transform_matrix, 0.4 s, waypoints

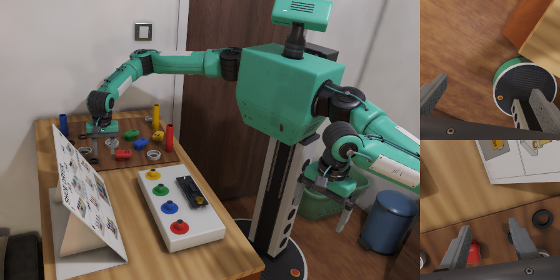R 590 -398 107, -2 -1 -100, 86 -51 -1, 50. L 453 397 281, 0 0 -100, 0 -100 0, 110. Base. Camera 1152 627 833, -65 -58 -49, -70 70 11
right matrix: 0.506 0.862 -0.017 0.590 0.863 -0.506 -0.006 -0.398 -0.014 -0.012 -1.000 0.107; gripper: 0.050
left matrix: 1.000 -0.001 -0.004 0.453 -0.001 -1.000 0.004 0.397 -0.004 -0.004 -1.000 0.281; gripper: 0.110
base: 0.000 0.000 0.000

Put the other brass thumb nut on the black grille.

right matrix: 0.093 0.995 -0.022 0.619 0.996 -0.093 -0.008 -0.502 -0.010 -0.021 -1.000 0.096
left matrix: 1.000 -0.001 -0.005 0.453 -0.001 -1.000 0.004 0.397 -0.005 -0.004 -1.000 0.281
